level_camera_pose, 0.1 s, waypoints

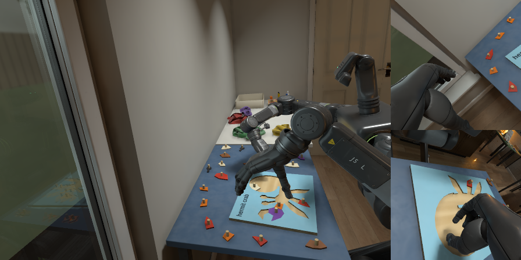R 292 568 1077, 0 100 -3, 44 -3 -90, 11, tips 15 28 124, 15 66 125, 7 43 74, -10 40 66, -21 39 60. L 140 357 543, 0 100 0, 89 0 -45, 96, tips 15 12 123, 21 -106 124, 4 -106 125, -13 -107 122, -28 -104 102. Base. Camera 639, -3 30 95, 99 11 0
R573642519500600497544497410011t500500500i500500500m500500500r500500500l500500500 L535589386500600500589500455096t500500500i500500500m500500500r500500500l500500500 B500500500

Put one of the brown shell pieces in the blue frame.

R565642541500600499526499403010 L535589386500600500590500456096 B500499500
